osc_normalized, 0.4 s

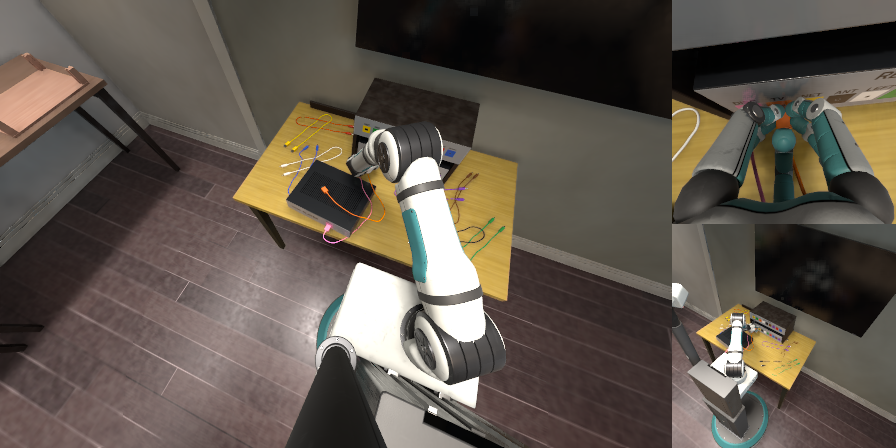R 722 328 817, 76 -4 -65, -58 -49 -65, 16, tips 0 -12 147, 16 -5 147, 10 11 145, 12 -17 93, -16 -6 146. Base. Camera -2 211 1637, 39 16 -91, 37 -93 0

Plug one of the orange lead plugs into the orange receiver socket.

[0.016, 0.003, 0.000, -0.005, -0.083, 0.011, 0.98, 0.000, 0.000, 0.000, 0.000, 0.000, 0.000, 0.000, 0.000, 0.000, 0.000, 0.000, 0.000, 0.000, 0.000, 0.000, 0.000, 0.000, 0.000]
